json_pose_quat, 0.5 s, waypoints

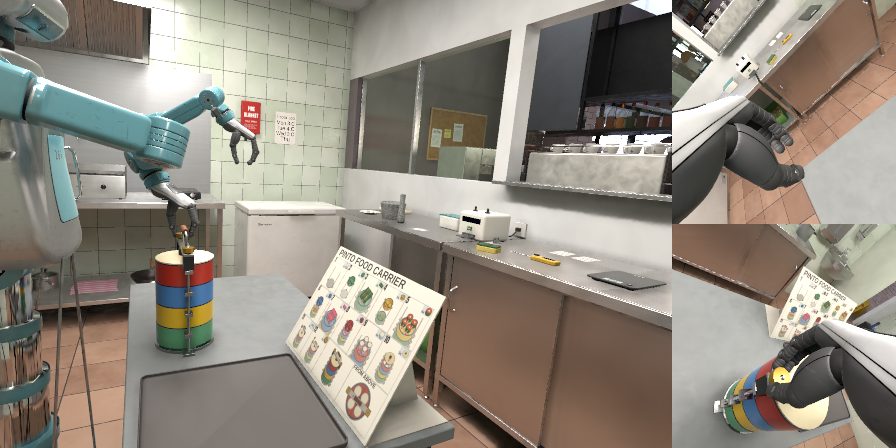R 378 27 1056, 0 2 -100, 80 -60 -1, 21, tips 15 33 125, 24 65 125, 8 72 127. L 598 252 1257, 0 0 -100, -100 0 0, 28, tips 15 -25 125, 21 -68 126, 4 -69 125. Base. Camera 273 -1104 1279, 45 88 -16, 89 -45 6
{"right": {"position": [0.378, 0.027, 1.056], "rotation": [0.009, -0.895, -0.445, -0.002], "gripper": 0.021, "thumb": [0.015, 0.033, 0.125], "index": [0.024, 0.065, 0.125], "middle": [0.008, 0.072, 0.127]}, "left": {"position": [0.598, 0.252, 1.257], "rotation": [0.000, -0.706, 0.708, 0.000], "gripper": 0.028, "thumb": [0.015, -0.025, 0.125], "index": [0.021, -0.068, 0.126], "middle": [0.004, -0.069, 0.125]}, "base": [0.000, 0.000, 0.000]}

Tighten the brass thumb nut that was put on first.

{"right": {"position": [0.377, 0.021, 1.055], "rotation": [0.003, -0.932, -0.361, 0.000], "gripper": 0.006, "thumb": [0.019, 0.049, 0.120], "index": [0.023, 0.063, 0.125], "middle": [0.006, 0.061, 0.123]}, "left": {"position": [0.598, 0.250, 1.258]}}
